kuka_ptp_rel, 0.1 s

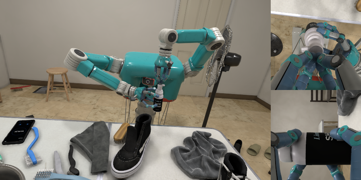R joints 108 63 -109 140 -44 -42 -2, 422 -9 145, 43 90 -3, -64 28 -72, 54, tips 0 -36 122, 36 0 122, 0 31 122, -27 0 120. L joints 147 35 -97 83 -43 85 33, 421 -10 246, 2 -2 -100, 78 -62 3, 0, tips 0 5 123, 5 0 122, 0 -5 122, -5 0 122. Torso joints 191. Camera 1200 -185 512, -92 6 -38, 3 100 9

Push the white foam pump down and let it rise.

R: GRIP(39.7)
L: PTP_REL {A1 0.03, A2 -0.01, A3 0.04, A4 -0.24, A5 0.03, A6 0.21, A7 -0.12}
